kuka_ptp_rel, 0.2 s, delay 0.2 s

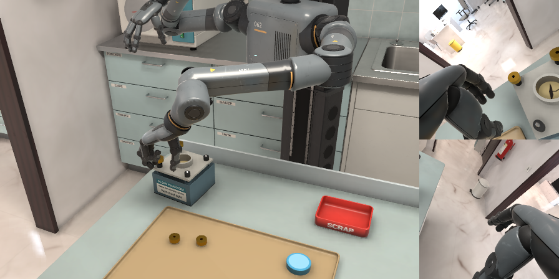R joints 38 71 -5 139 71 -104 58, 477 -224 1188, 1 0 -100, 100 0 1, 96, tips 17 -13 122, 29 106 123, 6 107 125, -18 107 121. L joints 76 57 -70 75 111 -56 -33, 696 174 1005, 0 0 -100, -49 87 0, 40, tips 16 -18 123, 26 -75 125, 6 -75 124, -13 -40 67. Torso joints 668. Base. Camera 1141 962 1570, -53 -70 -49, -78 62 -3

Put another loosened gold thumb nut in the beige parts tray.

R: PTP_REL {A1 0.06, A2 0.00, A3 -0.04, A4 0.02, A5 0.01, A6 -0.02, A7 0.04}
L: PTP_REL {A1 0.85, A2 -5.74, A3 2.20, A4 -6.13, A5 1.16, A6 -7.89, A7 -10.77}
L: GRIP(40.2)
